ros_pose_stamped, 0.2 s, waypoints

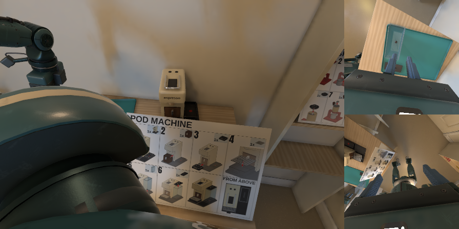R 411 -64 631, 0 0 -100, 0 -100 0, 110. L 62 675 256, -16 13 -98, 61 79 0, 26. Base. Head 50 41. Camera 83 65 587, 48 58 -66, 77 -64 0
right_pose: {position: {x: 0.4114, y: -0.0641, z: 0.6312}, orientation: {x: -1.000, y: 0.000, z: 0.000, w: 0.001}}
right_gripper: {position: 0.1100}
left_pose: {position: {x: 0.0617, y: 0.6745, z: 0.2564}, orientation: {x: -0.322, y: -0.941, z: -0.036, w: 0.098}}
left_gripper: {position: 0.0261}
base: {forward: 0.0000, left: 0.0000, turn_left: 0.000}
head: {pan: 0.880, tilt: 0.720}

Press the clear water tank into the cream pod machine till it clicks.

right_pose: {position: {x: 0.4113, y: -0.0638, z: 0.6313}, orientation: {x: -1.000, y: 0.000, z: 0.000, w: 0.001}}
left_pose: {position: {x: 0.0617, y: 0.6748, z: 0.2565}, orientation: {x: -0.322, y: -0.941, z: -0.036, w: 0.098}}
